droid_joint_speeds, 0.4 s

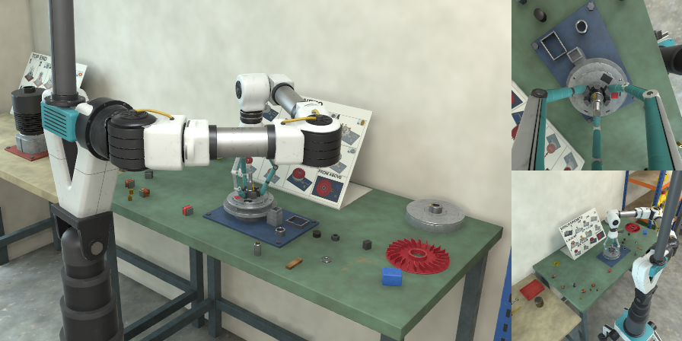R joints 93 46 -85 110 -89 94 118, 457 -126 82, 0 0 -100, -60 80 0, 49, tips 0 -30 199, 27 16 199, -27 16 199. Torso joints 313. Base. Camera -632 -1268 791, 64 66 -38, 72 -69 1

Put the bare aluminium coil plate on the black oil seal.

[-0.03, 0.00, -0.02, 0.00, -0.03, -0.03, -0.01, 0.80, 0.000, 0.000, 0.000, 0.000, 0.000, 0.000, 0.000, 0.000, 0.000, 0.000, 0.000, 0.000, 0.000]
